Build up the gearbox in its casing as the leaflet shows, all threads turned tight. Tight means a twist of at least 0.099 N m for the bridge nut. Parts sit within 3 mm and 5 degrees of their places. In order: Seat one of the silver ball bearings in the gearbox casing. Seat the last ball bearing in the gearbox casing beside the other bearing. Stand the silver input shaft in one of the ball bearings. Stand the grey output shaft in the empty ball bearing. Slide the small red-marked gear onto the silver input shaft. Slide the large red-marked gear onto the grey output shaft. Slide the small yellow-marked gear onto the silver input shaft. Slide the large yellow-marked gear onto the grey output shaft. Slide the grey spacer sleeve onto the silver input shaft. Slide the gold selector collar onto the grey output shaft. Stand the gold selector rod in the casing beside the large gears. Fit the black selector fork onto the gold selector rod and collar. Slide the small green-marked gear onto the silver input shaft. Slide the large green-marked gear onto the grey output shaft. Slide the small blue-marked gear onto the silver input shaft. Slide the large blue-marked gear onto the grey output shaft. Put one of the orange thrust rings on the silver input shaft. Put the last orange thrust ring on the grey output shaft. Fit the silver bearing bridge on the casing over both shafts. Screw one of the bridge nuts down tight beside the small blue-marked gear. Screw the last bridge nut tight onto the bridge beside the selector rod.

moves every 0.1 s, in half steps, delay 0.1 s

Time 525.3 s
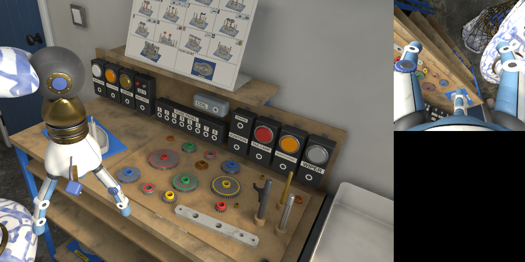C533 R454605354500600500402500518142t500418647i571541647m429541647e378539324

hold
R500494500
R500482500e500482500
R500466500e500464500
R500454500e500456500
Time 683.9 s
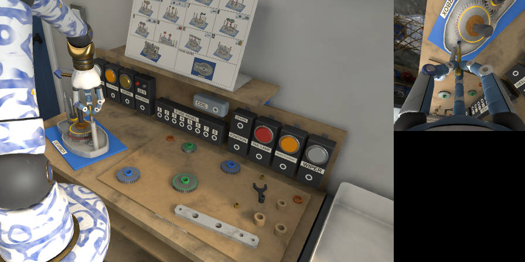C533 R420627475500600500564500577004t500489646i507504646m491505646e416525403

R492504503498500499500
R490504503
R490504503
R490504503
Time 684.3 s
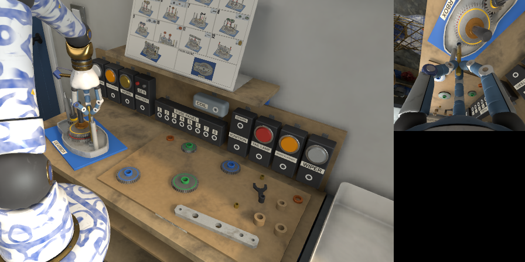C533 R419627475501600499564500577004t500489646i507504646m491505646e415525404

R492504503
R497504501
R500504500
R500506500i482489488
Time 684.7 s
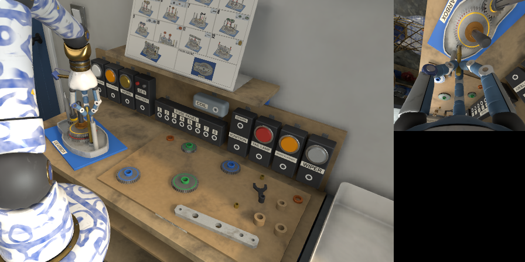C533 R417629476501600499564500577004t500489646i507504646m491505646e414526405

R500510500
R501510498
R501510498
R500510500
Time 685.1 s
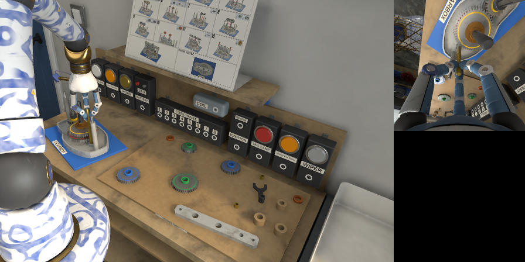C533 R417631476501600499564500577004t500489646i508504646m491505646e414527406

R500510500
R500510500
R501510498
R501510498
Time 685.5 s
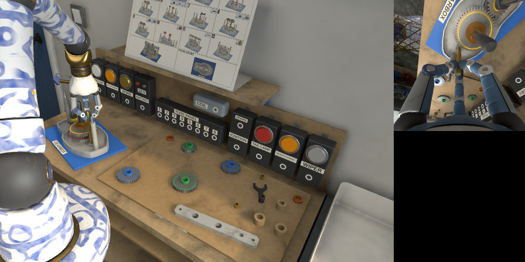C533 R417633476501600499564500577004t500489646i508504646m491505646e414528407

R500510500
R500508500
hold
hold
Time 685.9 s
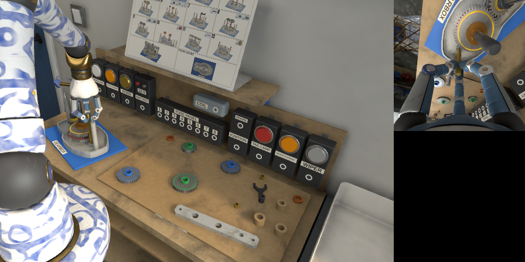C533 R417635476501600499564500577004t500489646i508504646m491505646e414528408

hold
Rt500508496i490495494m511493493
R500500500t500499500i499500500m501500500
Ri501500500m499500500
R500496500t500499500i501501500m499501500
R500486500t500498499i502501499m499501499
R502470501m498501499
R505450498t500492500i508505500m493504500
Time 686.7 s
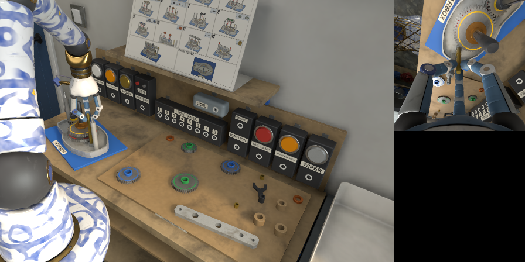C533 R417633476501600499564500577009t500486646i510506646m489506646e414528407

R513436494500502500500t500492501i508505501
R539436483501504498500t500495501
R567446473
R587472466501502498500m499501500
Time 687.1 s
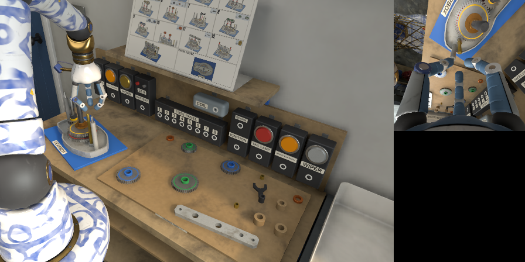C533 R423620473501600500565499576025t500479646i517510646m482510647e416523401

R595500463501504498500
R597514462501504498500e524490484
R598520460503504499500i501500500e523494490
R597520462
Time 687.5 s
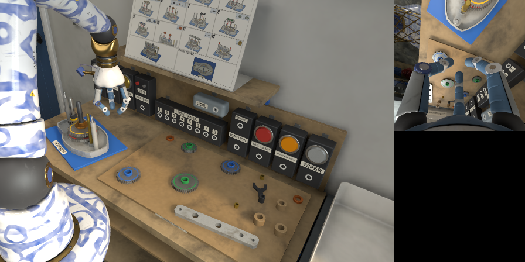C533 R444620465502600502567498574026t500479647i518510647m482510646e423519395

R597520463501502498500
R597520462501504496500
R598520460503504497500
R596520461503504497500
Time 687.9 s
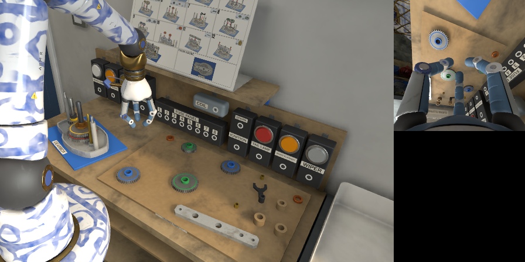C533 R465625457503600503569496572027t500479647i519510647m482511646e429519394

R596522461
R597520462501504498500
R597520462503504499500
R597520462503504497500
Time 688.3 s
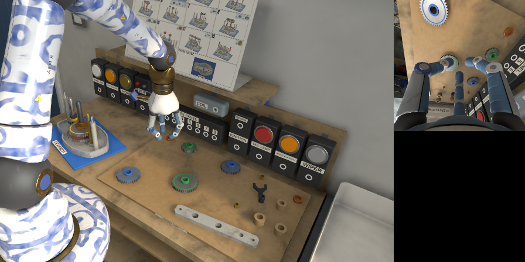C533 R486630448503600505571494570027t500479647i519510647m482511646e438520396

R596520461
R596520461501502498500
R597522462503504499500
R597520462503504497500
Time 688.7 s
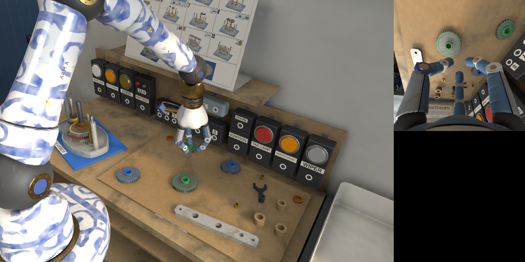C533 R510635439504600506572493569027t500479647i519510647m482511646e452525398

R598520460503504497500
R598520460503504497500e558532506
R597522462
R597522462503502497500
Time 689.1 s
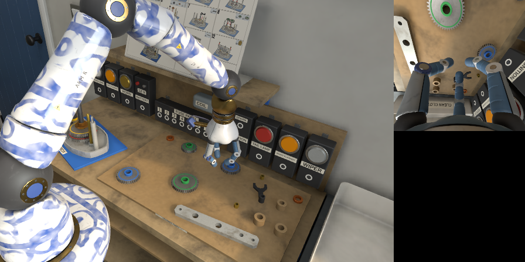C533 R531639430505600508574491567027t500479647i519510647m482511646e465532399

R597522462503504497500
R596524461503504497500
R590528463503504497500
R575534470
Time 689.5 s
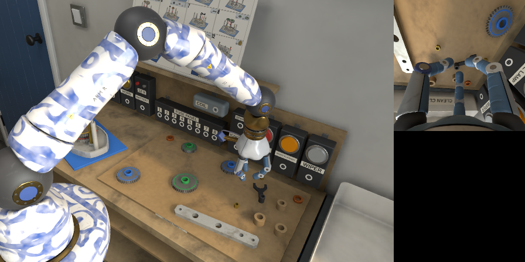C533 R549644423506599510575489565027t500479647i519510647m482511646e476539398

R553536480
R528528490
R512518496501502498500
R503510497
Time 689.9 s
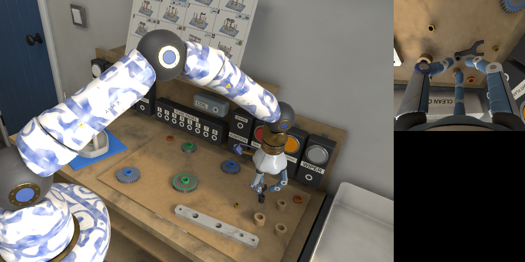C533 R559651419506599510576489564027t500479647i519510647m482511646e486549396

hold
R500500500
hold
hold
R500510500
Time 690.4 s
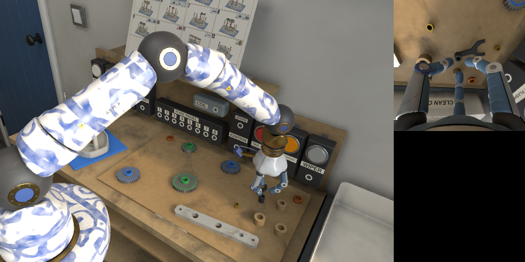C533 R560652419507599510576488563027t500479647i519510647m482511646e486549396

R500520500
R502528501
R500532500
R500528500
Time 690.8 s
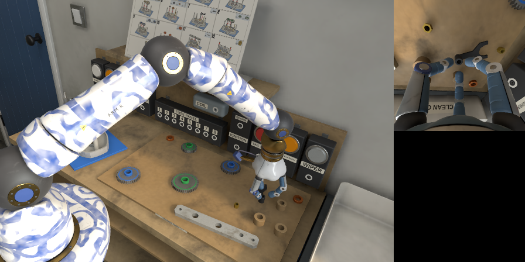C533 R560657419507599510576488563027t500479647i519510647m482511646e488551396

R499522502
R499514502
R500508500
hold
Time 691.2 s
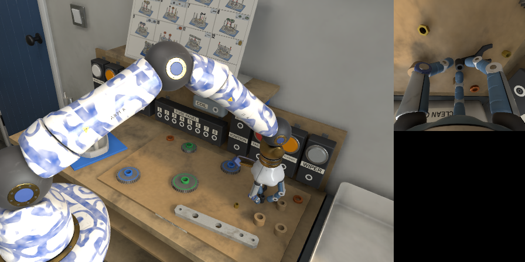C533 R560661419507599510576488563027t500479647i519510647m482511646e489554397

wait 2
Rt500505500i495498500m504498500
hold
Rt500505500i495498500m504498500
Rt500505500i495497500m504497500
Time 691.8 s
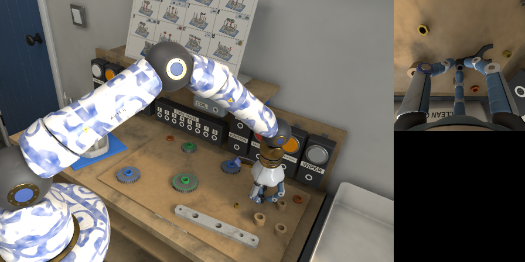C533 R560661419507599510576488563020t500482647i516509647m484509647e489554397

Rt500505500i495497500m504497500
Rt500501500i500499500m504497500
Rt500506497i492495495m507496496
Rt500511494i485491491m513493492
Rm513493491
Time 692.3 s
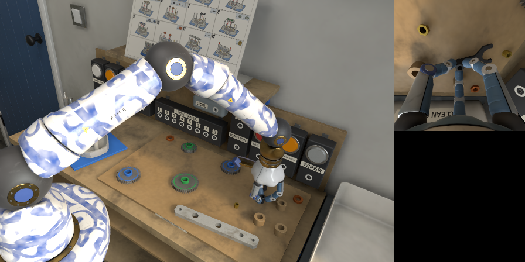C533 R560661419507599510576488563013t500486647i513508647m488507647e489554397

hold
R500494500m512493493
R500482500
R490468503501498498500
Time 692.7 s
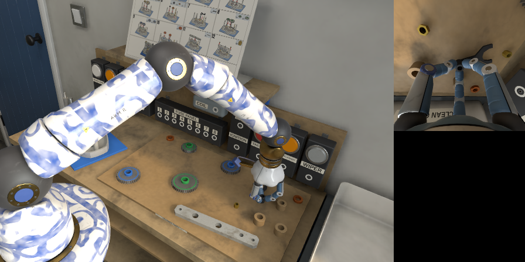C533 R560660419507599510576488563012t500486646i513507647m488507646e489553397

R475456507500494500500
R452452517500490500500t500511494i485491491m513492493
R429456525499486502500t500512493i483490489m515491491
R412460531499484502500t500514493i481489488m517490490e440444510
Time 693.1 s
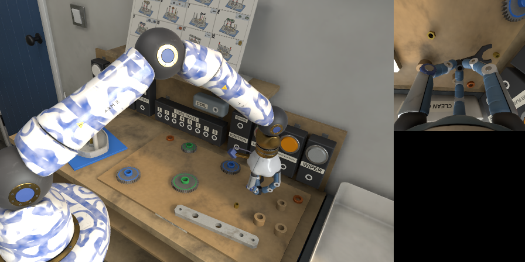C533 R555652421507599511574487567012t500486646i513507647m488507646e484546396

R405466533499484502500t500514493m517490489
R404472535499482502500
R405474533499482502500
R405474533499484502500
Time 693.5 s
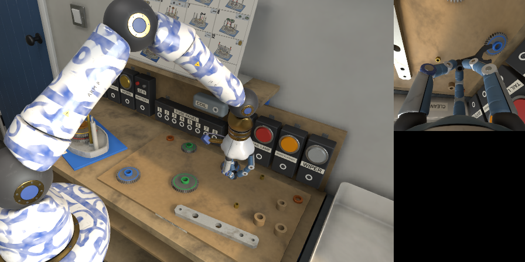C533 R535645428506599512565487575012t500487646i512507646m488507646e470534397

R404474535497484501500
R404474535497482501500
R402474534499482502500
R405474533499484502500
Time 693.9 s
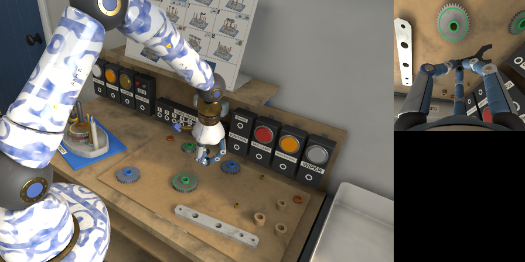C533 R511639436504599511553488584012t500487646i512507646m488507646e454524395

R404472535499484502500
R406474535499482502500
R404474535499482502500
R404474535501484503500
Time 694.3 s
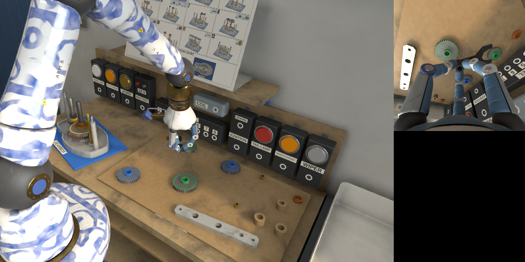C533 R491633444503599512542488590012t500487646i512507646m488507646e443519391

R404472535501484503500
R404472535499482502500
R405474533499482502500
R404474535502484501500
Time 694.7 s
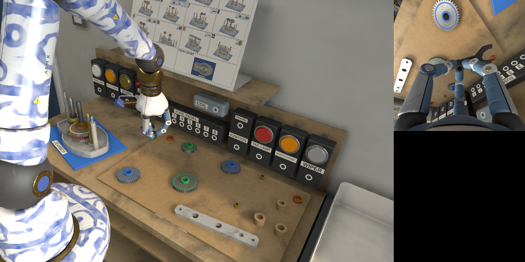C533 R470627451501599512530489595012t500487646i512507646m488507646e435516388

R405474533502484501500
R405474533499482502500
R406476535499482502500
R403476537501484503500
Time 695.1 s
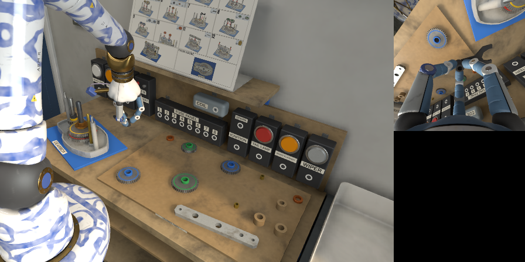C533 R452623458499599512520488597012t500487646i512507646m488507646e431515386

R403478537502484501500
R413484534502484501500
R431494533501488503500
R451502526501492503500
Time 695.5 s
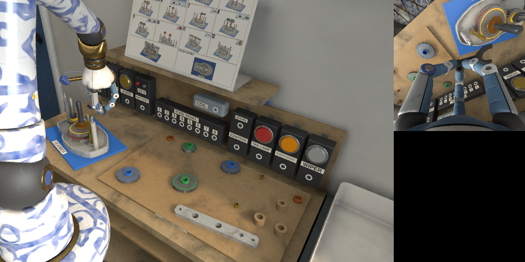C533 R431618466498599512508488599012t500487646i512507646m488507646e426515388

R472504517502494501500
R485504509e488506508
hold
hold
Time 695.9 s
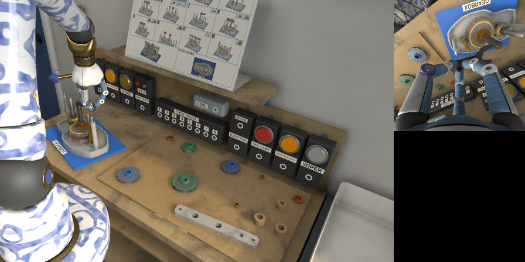C533 R424619470497599513503488599012t500487646i512507646m488507646e423517391

hold
hold
Ri481488488m517491490
hold
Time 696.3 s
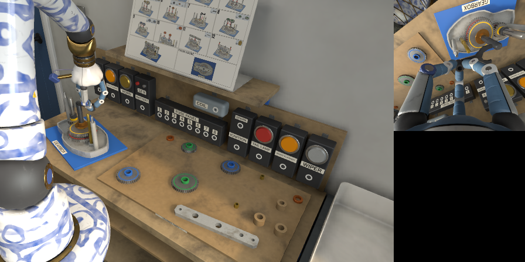C533 R424619470497599513503487599012t500487646i512507646m488507646e423517391

hold
R491502507499500502500
R481504516499500504500
R473510524499500504500
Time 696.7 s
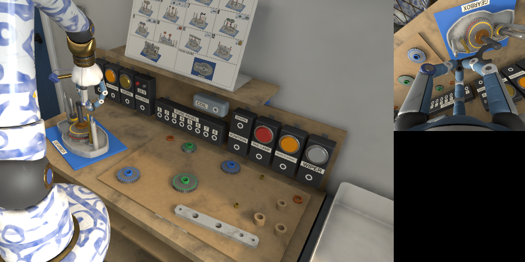C533 R422619471496599512503488599012t500487646i513507646m488507646e423518393

R471514525500500506500
R481518516
R496522505501500503500
R500518500501500503500
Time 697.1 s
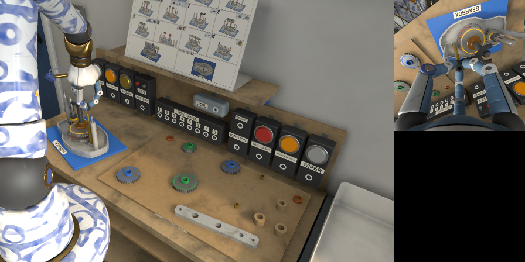C533 R417622475493599512504489599012t500487646i513507646m488507646e422520397

R500512500
R500510500
R500510500
R501510498
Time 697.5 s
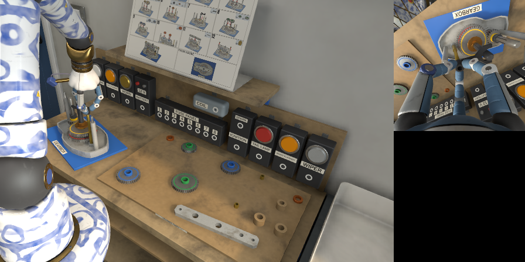C533 R417626475492599512504488599012t500487646i513507646m488507646e423521399

R501512498
R500520500
R500530500
R500538500
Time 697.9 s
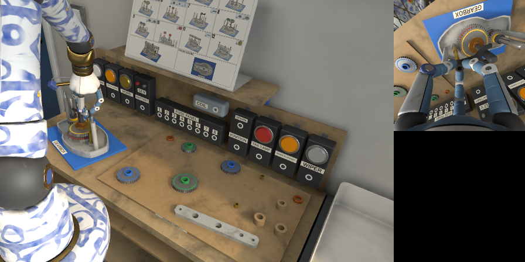C533 R418629475492599512504488599012t500487646i513507646m488507646e423522400

R500540500i480489487m516490490
R501534498
R501524498
R501516498
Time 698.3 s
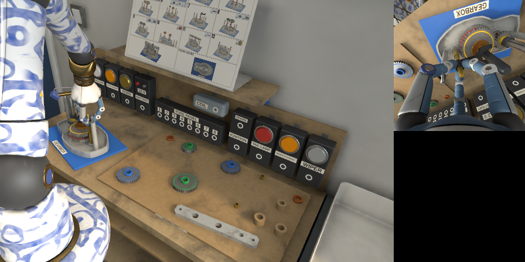C533 R417637475492599512504489599012t500487646i512507646m488507646e423524404

R500508500
R500504500
hold
hold
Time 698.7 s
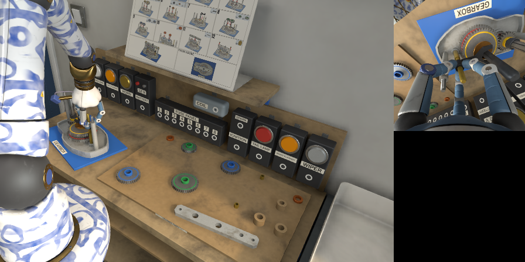C533 R417640475492599512504488599012t500487646i512507646m488507646e423525405

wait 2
R503500499
R503502497500496500500
R503504497
R501508498
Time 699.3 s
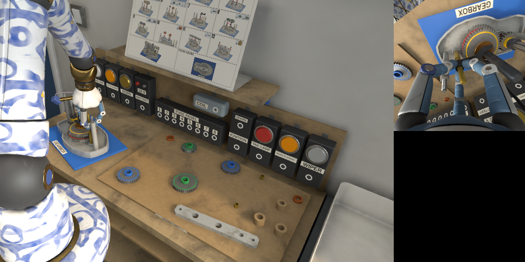C533 R418640475492599512502488599012t500487646i512507646m488507646e423525405

R499510497
R498510499
R499510502
R499510502
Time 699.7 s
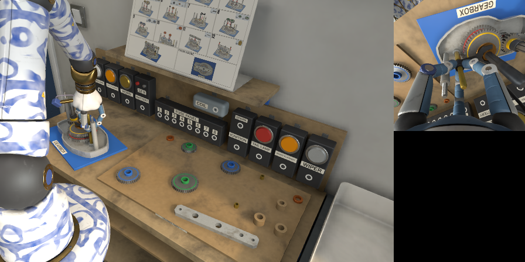C533 R418643475492599512502489599012t500487646i512507646m488507646e423526407

R497508501
R497504501
hold
hold
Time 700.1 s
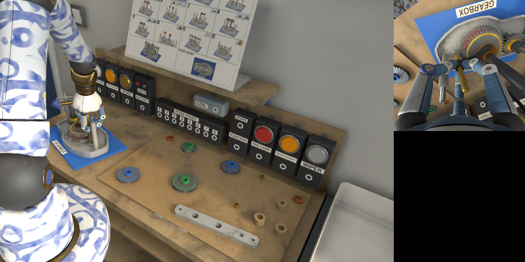C533 R417644475492599512502488599012t500487646i512508646m488507646e423527408

Rt500510495i486491491m512494493
R500498500t500503499i496497498m504498499
Rt500499500i501500500m499500500
R500494500t500499500i501501500m499500500
R500484500t500498499i501501499m499501499
R500468500t500498499i501501499m498501499
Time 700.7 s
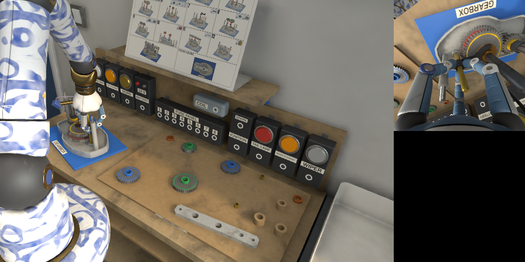C533 R417644475492599512502488599016t500485647i514509647m486508646e423527407

R500448500502504501500t500494500i505503500m495503500
R503430497504508501500t500489501i510505501m490506501
R517416494507516505500t500485501i514507501m486508501
R537416489510524508500t500483500i516508500m484509500
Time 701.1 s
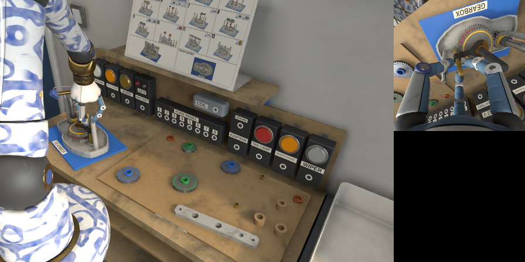C533 R418631475491599514506486599032t500475647i521512647m479512646e424520398

R567452479511528511500t500484500i514508500m486508500
R588498473511528511500
R600528476509528510500m495503500
R601540480509526510500
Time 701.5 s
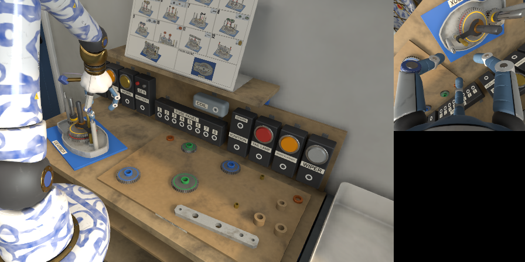C533 R433624470488596525528479594067t500458647i536521647m464520647e430517390

R601542491511526511500
R603542501513528512500
R603538511510526513500
R605538518509526515500
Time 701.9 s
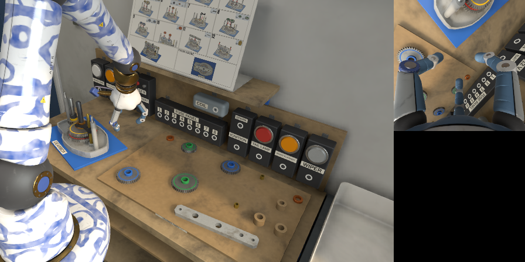C533 R452632469486593534546476586069t500457647i537521647m463521646e439519392

R602536524511526515500e567536531
R601534528512526513500
R599532531511526515500
R595532532510524517500
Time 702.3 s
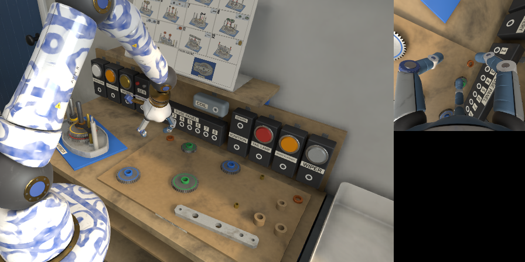C533 R477640475482588544566477572069t500457647i537521647m463521646e458529401

R581530528509520515500
R562526523509516510500
R536520517506512507500
R520514510
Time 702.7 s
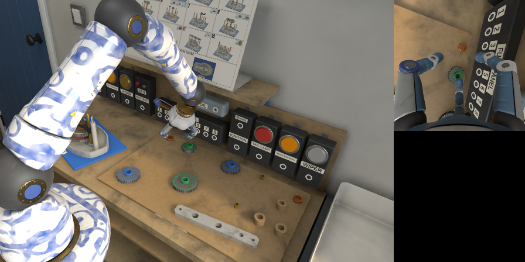C533 R492646480480584551576480561069t500457647i537521647m463521646e467537404

R509508506502504501500
hold
hold
hold
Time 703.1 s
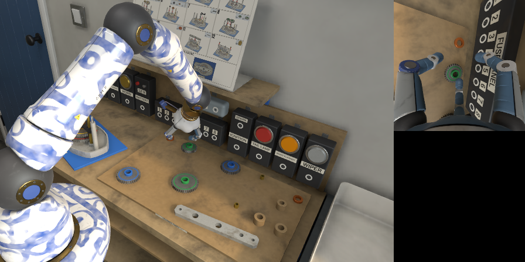C533 R495648482481583553579481558069t500457647i537521647m463521646e470539404

hold
R498520506
R494540510
R494540509
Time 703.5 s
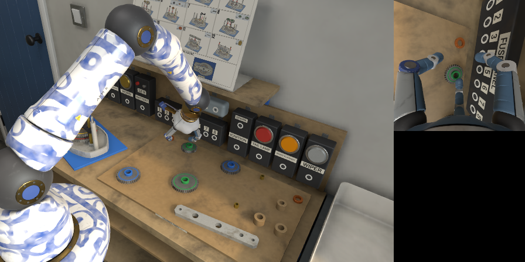C533 R494652483481583553579481558069t500457647i537521647m463521646e471542406

R499528504
R501514498
R501506498
R498504495
